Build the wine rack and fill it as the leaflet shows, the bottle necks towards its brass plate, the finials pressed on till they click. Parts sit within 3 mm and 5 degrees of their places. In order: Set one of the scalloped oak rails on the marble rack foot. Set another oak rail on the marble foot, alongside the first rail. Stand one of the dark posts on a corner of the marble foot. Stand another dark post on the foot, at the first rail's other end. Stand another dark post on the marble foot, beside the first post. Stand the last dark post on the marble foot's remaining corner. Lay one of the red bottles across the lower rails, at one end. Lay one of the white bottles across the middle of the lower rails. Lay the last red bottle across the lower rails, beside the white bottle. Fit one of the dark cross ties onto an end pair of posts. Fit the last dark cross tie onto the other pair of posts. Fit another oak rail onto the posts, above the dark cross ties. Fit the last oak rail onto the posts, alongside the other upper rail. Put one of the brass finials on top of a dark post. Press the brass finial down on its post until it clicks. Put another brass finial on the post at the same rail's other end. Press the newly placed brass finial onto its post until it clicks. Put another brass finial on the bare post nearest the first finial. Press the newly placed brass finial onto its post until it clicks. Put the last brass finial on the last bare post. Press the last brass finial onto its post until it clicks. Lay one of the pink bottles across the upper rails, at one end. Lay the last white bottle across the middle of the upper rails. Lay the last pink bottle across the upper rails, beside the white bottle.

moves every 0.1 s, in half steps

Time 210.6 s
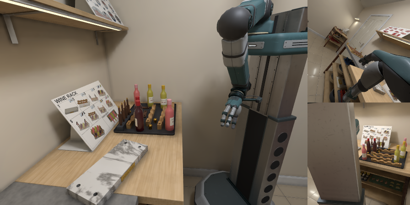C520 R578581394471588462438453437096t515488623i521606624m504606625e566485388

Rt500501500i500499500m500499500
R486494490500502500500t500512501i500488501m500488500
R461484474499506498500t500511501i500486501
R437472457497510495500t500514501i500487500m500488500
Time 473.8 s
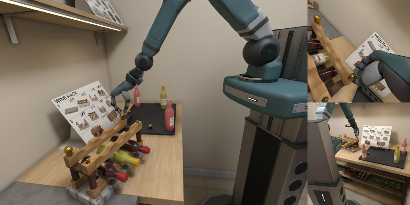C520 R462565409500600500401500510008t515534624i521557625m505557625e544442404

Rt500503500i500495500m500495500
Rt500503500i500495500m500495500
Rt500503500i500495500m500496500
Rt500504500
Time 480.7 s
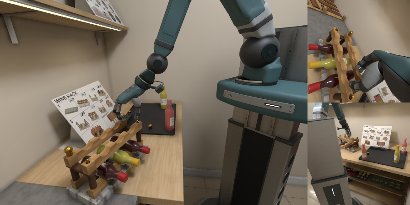C520 R474565391494599516402497483038t515520624i521573626m504572625e546435389

R522514613512512501500
R525512612512512501500t500501500
R527512612512512501500
R529514611513512499500
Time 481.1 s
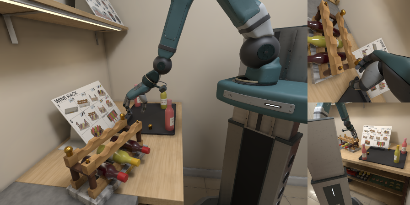C520 R479567413495597524400498491037t515521625i521573626m504572625e545436397

R531514611513512499500
R531514611513514499500
R534516610513514499500
R532520607513512499500
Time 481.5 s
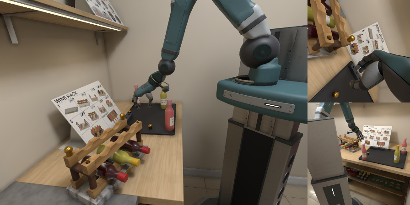C520 R486570435499594533400499501037t515521624i521573626m504572625e545438407

R530538599513510497500
R527560588511510497500
R519580563507508498500
R511590538504504499500
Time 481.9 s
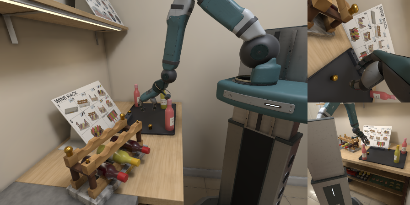C520 R490584450503592538400500507037t515521624i521573626m504573625e539446419

R506582516
R503562505
R501532502
hold
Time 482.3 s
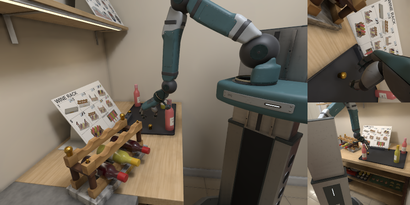C520 R491594452503592539400500507037t515521624i521573626m504573625e532457425

hold
hold
R500520500
R500540500
R500552500
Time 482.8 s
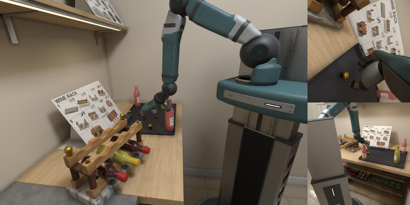C520 R491598452503592539400500507037t515521624i521573626m504573625e530461426

R500552500
R500542500
R500532498
R500516500
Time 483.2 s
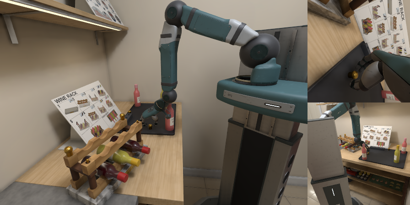C520 R491608452503592539400500507037t515521624i521573626m504573625e526470428

R500506500
hold
hold
Rt500506500i500493500m500494500
Rt500502500i500497500m500499500
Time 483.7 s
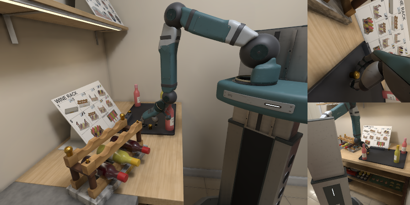C520 R491608452503592539400500507034t515522625i521571626m504571625e525471429

Rt501508499i500494499m500498500
Rt500505500i500493500m500495500
Ri500494500m500495500
Rt500503500i500495500m500495500
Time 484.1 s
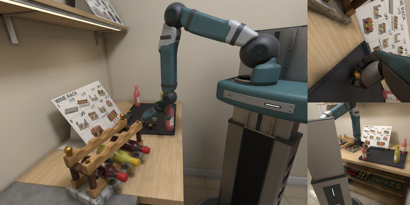C520 R491608452503592539400500507022t515528624i521564626m504566625e525470429

Rt500499500i500499500m500495500
Rt500505499i500495499m500499500
Rt501512497i500491497m500498499
Rt502519494i499487495m500497497
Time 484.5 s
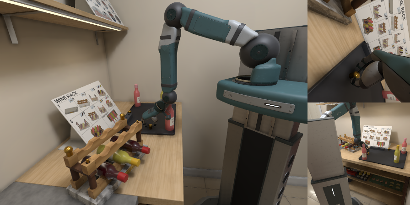C520 R491608452503592539400500507019t515529624i521562626m504563625e525470429

Rm500496498
Rt502518495i499487496m500495499
Rt502517495m500495499
Ri499486496
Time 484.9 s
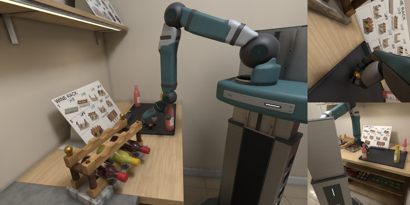C520 R491608452503592539400500507017t515531624i521562626m504563625e525470429

hold
R500494500
R500472500
R500444500
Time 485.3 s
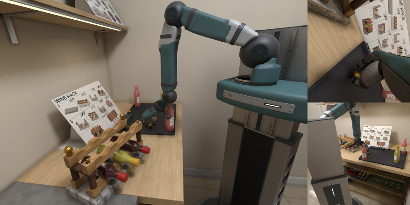C520 R491606452503592539400500507017t515531624i521562626m504562625e526468428

R500422500
R500412498
R499406496
R495402488500498500500
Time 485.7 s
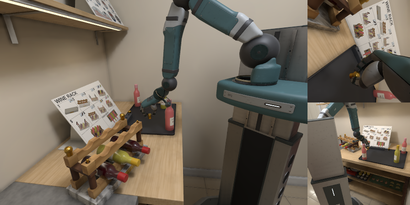C520 R491588451503592539400500507017t515531624i521562626m504562625e535452422

R488406468500492500500
R481418444500486500500
R473440421500480500500
R468462407500476500500
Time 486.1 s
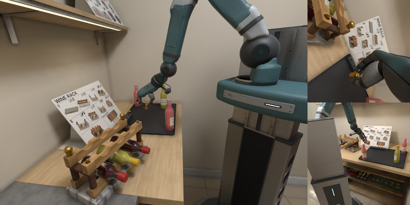C520 R487571441499592539400500497017t515531624i521562626m504562625e545439411

R464476400500472500500
R463482395500472500500
R463484394500472500500
R464486392500472500500
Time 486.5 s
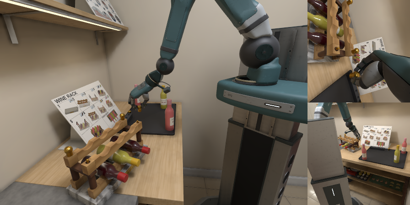C520 R480567420491592539402500478017t515531624i521562626m504562625e545436400

R462486391500472500500
R462486389498474500500
R462484389498474501500
R462484389500474502500
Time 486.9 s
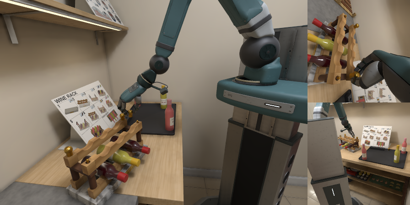C520 R472563399484592537409500460017t515531624i521562626m504562625e545435392

R462486391500474500500
R462486391498476500500
R462486389498478501500
R464484390500478502500
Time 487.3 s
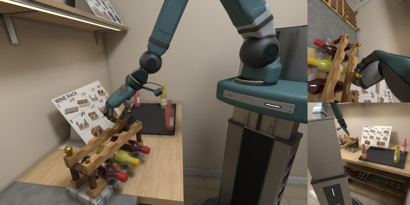C520 R463560377478592533417500444017t515531624i521562626m504562625e544436383

R464484392500478502500
R464484392500480500500
R466486392500480500500
R466488392500482502500
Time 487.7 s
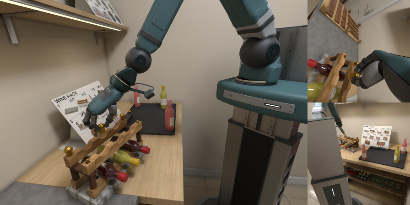C520 R455556356473591530426500432017t515531624i521562626m504562625e542438376

R469510403498484501500
R475534419500488500500
R486550451500492500500
R495548478
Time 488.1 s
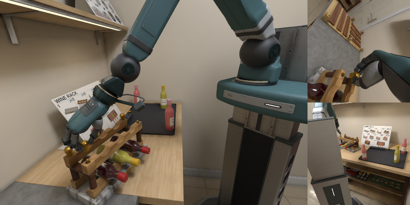C520 R450562340470592527433500426017t515531624i521562626m504562625e536445369

R501530494
hold
hold
hold
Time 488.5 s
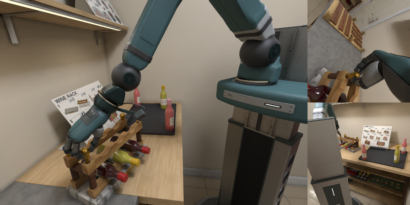C520 R450566339470591527433500426017t515531624i521562626m504562625e534447367

R500510502497502503500
R501518502495504503500
R501520502
R500516500498502501500
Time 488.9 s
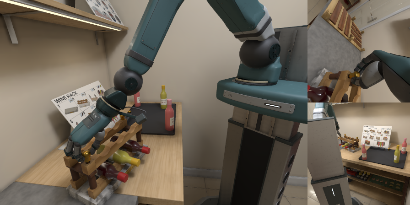C520 R450569339469592525432497427017t515531624i521562626m504562625e532449367

R500510500
R500504500500500500500
hold
hold
Rt501508498i500493498m500498499
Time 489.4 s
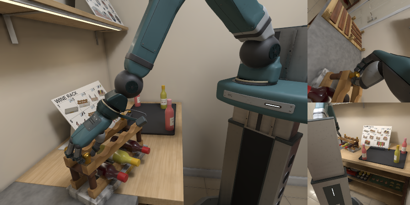C520 R450570339469592525432497427017t515531624i521562626m504562625e532449367

Rt501500500i500500501m500499500
Rt500498500i500502500m500502500
Rt500496500i500504500m500504500
Rt500494500i500508499m500507500
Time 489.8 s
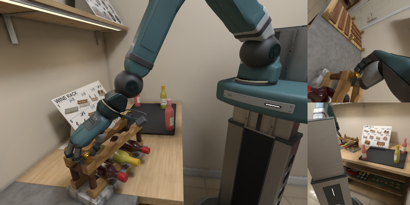C520 R450570339469592525432497427022t515528624i521564626m504565625e532449367

Ri500506499m500505500
Rt500498500i500503499
hold
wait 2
R500492500
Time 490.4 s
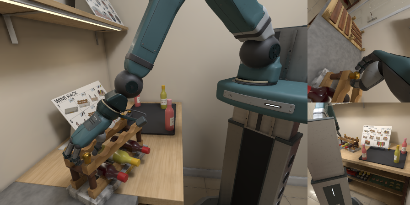C520 R450570339469592525432497427031t515524624i521570625m504569625e532449367

R500476500
R500470500497504497500
R500478502490514491500
R497486503485522488500
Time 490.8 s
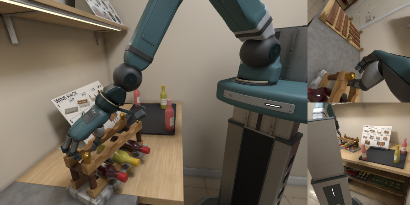C520 R450565339472593523428496430031t515524624i521570625m504569625e534447368

R495494503481526487500
R495498503481528485500
R497500503481528485500
R497500503481530485500
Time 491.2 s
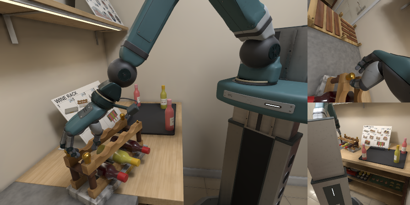C520 R450565339486598514416496446031t515524624i521570625m504569625e534447369

R497500503481530485500
R497500503481530485500
R497498503483526487500
R497498503488520491500
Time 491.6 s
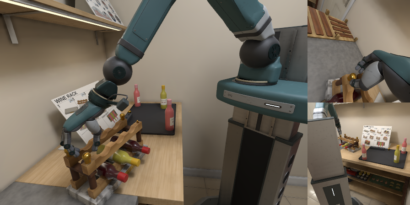C520 R450565339498600502406499466031t515524624i521570625m504569625e533447370

hold
hold
hold
Rt500505500i500496500m500495500
hold
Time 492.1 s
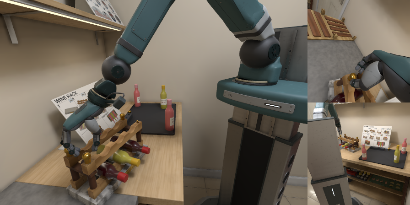C520 R450565340500600500405500470029t515525624i521569625m504569625e533447370

Rt500505500i500496500m500495500
Rt500504500i500496500m500495500
Rt500504500i500496500m500495500
Rt500504500i500496500m500495500
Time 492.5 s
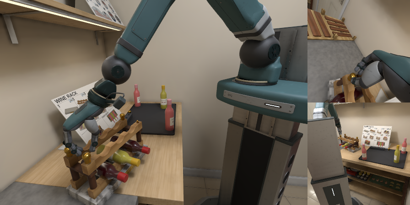C520 R450565340500600500405500470017t515531624i521564625m504562625e533447370

Rt500504500i500496500m500495500
Rt500504500i500496500m500495500
Rt500504500i500495500m500495500
Rt500504500i500495500m500495500
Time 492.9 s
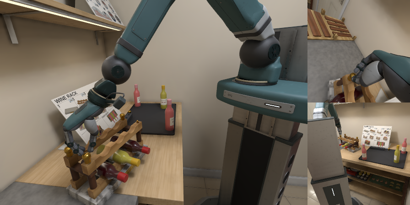C520 R450565340500600500405500470007t515535624i521559625m504556625e533447370

Rt500504500i500495500m500495500
Rt500504500i500495500
Rt500504500i500495500
Rt500503500i500497500
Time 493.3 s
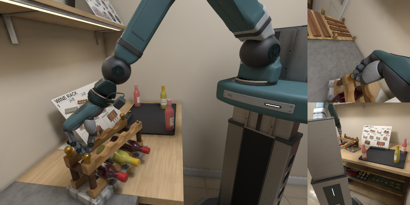C520 R450565340500600500405500470000t515540624i521553626m504551625e533447370

Rt500507498i500495498m500497499
Rt501516494i499489495m501495497
Rt502517493i499488495m501494497
Rt501508497i499494498m500498499
R500504500t501502499i500498499m500501500
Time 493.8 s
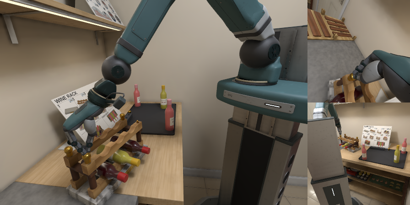C520 R450565340500600500405500470000t515543624i521551625m504549624e533447370

R500512500t501501499i500498499
R500516500
R502520500t500502499
R502526500i500499500m500500501
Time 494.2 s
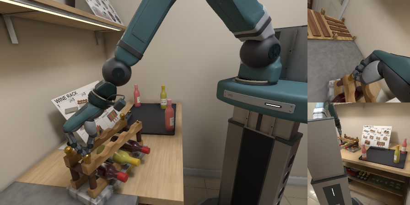C520 R449566339499600500405499470000t515541624i521551625m504549624e532448370

R502534500
R504536501t501507498i500497499m500500501
Rt501507498i500499499m500499501
hold
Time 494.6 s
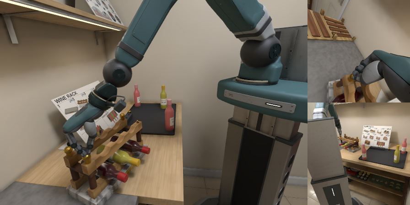C520 R449566339498600499405498470000t515540624i521549624m504547623e531449369

Ri499498500
Rt501508498
R506520501
R506492501i500499499
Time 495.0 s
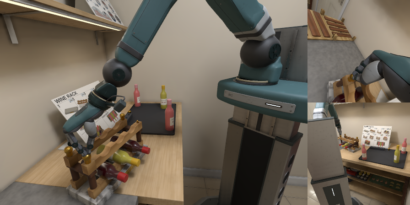C520 R449566339499600500405499470000t514540624i521549625m504546624e532448370

R503460513500502498500i500498499m500502501
R500428533500506500500t501509497i500496498m500500499
R502438563500512500500t501509497i499495498
R501478591500518500500t501510497i499494498
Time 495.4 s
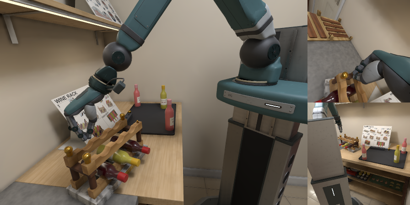C520 R450555346500600500403500474000t515542624i521551625m504548624e538442374

R499512609500520500500t502511496i499493497m500498499
R497522615500522498500t502511496
R499520615500522500500t502512495i499492496
R501522616500522500500t502509497i499493497
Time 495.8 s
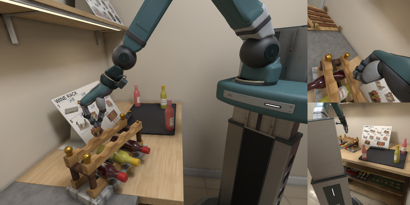C520 R450559369500600500401500490000t514543624i521551625m504549624e537441382

R501522618502522500500t501501499i500498499m500501500
R500524620500522498500i501499499
R501522618500522500500i501499500
R499522617500522500500
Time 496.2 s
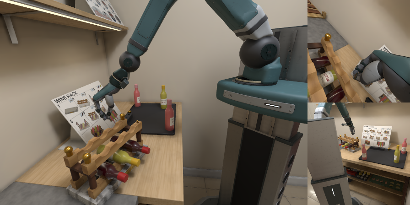C520 R450563392500600500400500506000t515542623i522552625m504550624e535443391

R501522618500522500500m500499500
R501522618500522500500
R501520618502522500500
R503522618502522500500i499498499
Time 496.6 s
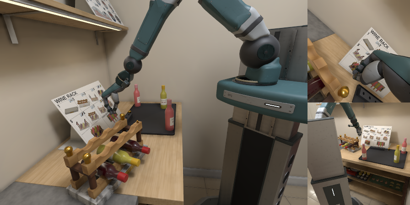C520 R450568416500600500403500522000t515542623i522552626m504549625e533446401

R503522618502522500500
R501522618500522500500
R501520618502520500500
R503520616502520500500
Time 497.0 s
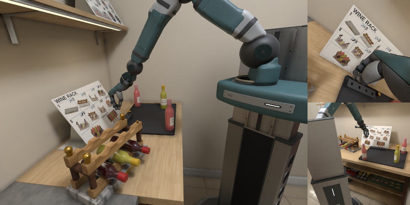C520 R450572440500600500407500537000t515542623i521552625m504549625e531452412

R503522616502520500500
R503522616502518500500
R503522616502518500500
R503520616500518500500
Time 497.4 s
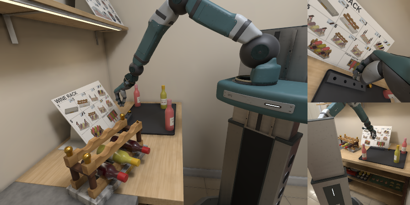C520 R451577464500600500413500549000t515542623i521552625m504549625e529459423

R501520616500518500500
R501522616502516500500
R504522615502516500500
R504520615501516502500
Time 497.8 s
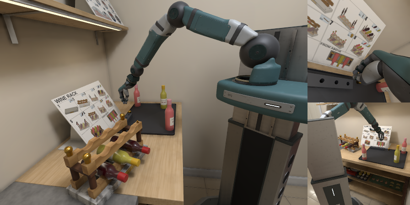C520 R451582488501600499420501560000t515542623i521552625m504549625e529470434

R503526610501514502500
R501538599502512500500
R501548575502508500500
R502552542
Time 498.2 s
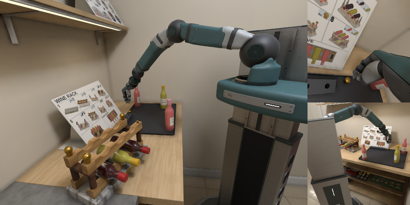C520 R451589508500600499425501567000t515542623i521552625m504549625e529486443

R502540515
R501520502
hold
hold
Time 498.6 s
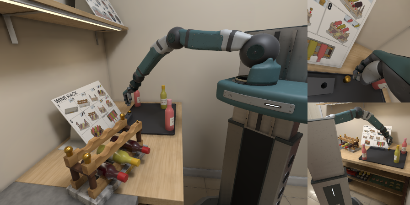C520 R452594510500600500426500567000t515542623i521552625m504549625e529491445

hold
Rt500497501i500503501m500506501
Rt500487501i500514501m500514501
R500500500t500480501i501518501m500518501
Ri500517499m500518500
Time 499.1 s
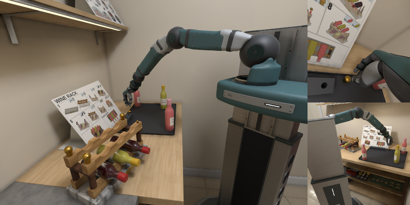C520 R452594510500600501426500567016t515531625i521563626m504561625e529491445

hold
hold
hold
hold
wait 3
